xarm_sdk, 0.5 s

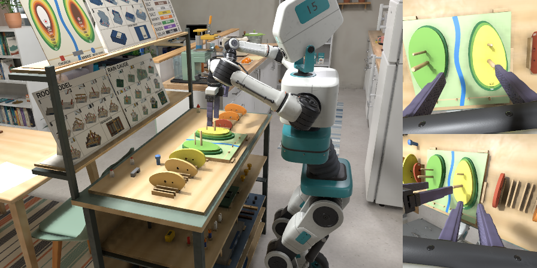R 456 -217 1077, 3 50 -87, -6 -86 -50, 28. L 467 -42 999, 6 0 -100, 1 -100 0, 101. Base. Camera 8 1482 1574, 30 -88 -38, -95 -31 -4
right.set_servo_cartesian([456.2, -217.2, 1077.1, -150.0, 0.1, -3.8])
right.set_gripper_position(184)
left.set_servo_cartesian([466.8, -41.8, 999.3, 179.9, -3.7, 0.4])
left.set_gripper_position(672)
base.move(0.0, 0.0, 0.0)

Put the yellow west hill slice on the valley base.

right.set_servo_cartesian([471.7, -95.8, 1084.2, -150.1, -0.1, -3.7])
right.set_gripper_position(761)
left.set_servo_cartesian([455.6, 70.8, 1030.0, 180.0, -8.5, -1.3])
base.move(0.1, -0.1, 0.0)
